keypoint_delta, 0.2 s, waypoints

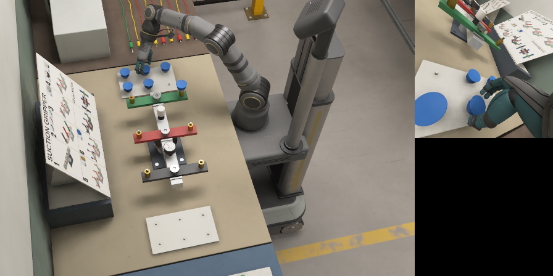R -169 1622 1449, 0 100 0, -46 0 -89, 47, tips 12 9 105, 20 69 105, 5 69 106. Base. Camera 2491, 4 82 57, 100 -5 0

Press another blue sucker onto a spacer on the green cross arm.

R500516500496499493503500507t500503500i500495500m500495500 B500500500
